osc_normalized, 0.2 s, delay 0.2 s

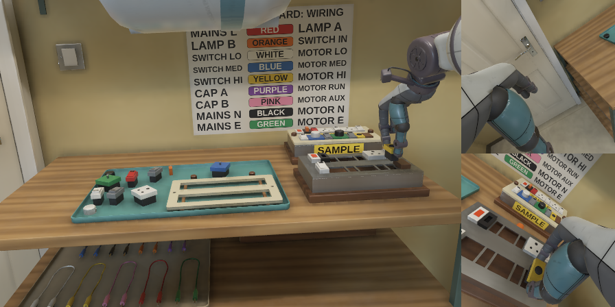R 665 -610 115, -1 0 -100, 100 0 -1, 24, tips 22 26 153, 22 87 155, 9 56 79. L 459 576 293, 0 0 -100, -100 0 0, 119, tips 21 14 152, 30 -130 154, 6 -130 154. Base. Camera -235 -196 396, 95 -2 -30, -3 -100 -4

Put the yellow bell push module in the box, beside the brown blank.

[0.000, 0.000, -0.004, 0.000, 0.000, 0.000, 0.85, 0.000, 0.000, 0.000, 0.000, 0.000, 0.000, 0.000, 0.000, 0.000, 0.000, 0.000, 0.000, 0.000, 0.000, 0.000, -1.00, 0.000, 0.000, 0.000, 0.000, 0.000, 0.000, 0.000, 0.000, 0.000, 0.000, 0.000, 0.000]
